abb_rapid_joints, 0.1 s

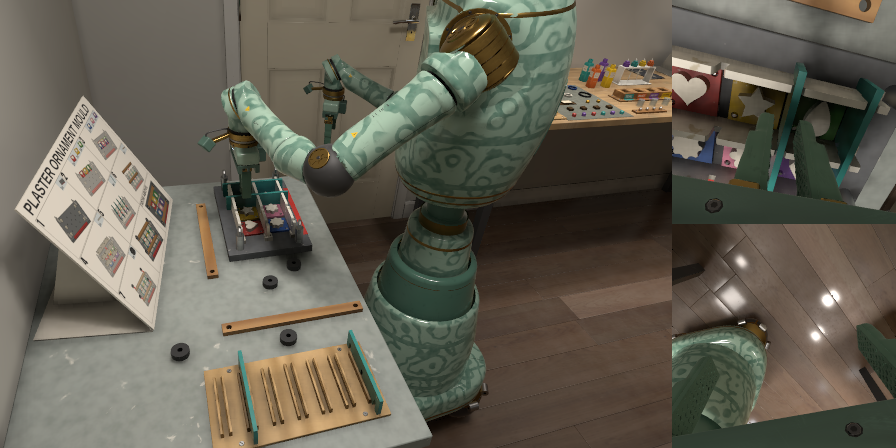R joints 7 5 22 102 134 135 109, 356 -384 -10, 0 0 -100, 0 -100 0, 110. L joints 51 25 -56 88 91 -121 -65, 483 155 72, 0 1 -100, 43 -90 -1, 18. Torso joints 376. Base. Camera 201 1098 679, 6 -82 -58, -99 -13 8
T_ROB_R: MoveAbsJ [7.2,5.0,22.0,102.5,133.9,134.8,108.8], vmax, fine, tool0;
T_ROB_R: g_MoveTo 110.0;
T_ROB_L: MoveAbsJ [50.7,25.1,-55.9,87.8,91.1,-120.9,-65.2], vmax, fine, tool0;
T_ROB_L: g_MoveTo 17.8;
Set_torso [375.8];
Set_base [0.0,0.0,0.0];

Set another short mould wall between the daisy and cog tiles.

T_ROB_R: MoveAbsJ [7.1,5.0,21.9,102.6,133.9,134.8,108.8], vmax, fine, tool0;
T_ROB_L: MoveAbsJ [52.5,32.2,-56.0,97.3,99.9,-125.8,-55.5], vmax, fine, tool0;
T_ROB_L: g_MoveTo 20.8;
Set_base [0.0,-0.1,0.0];
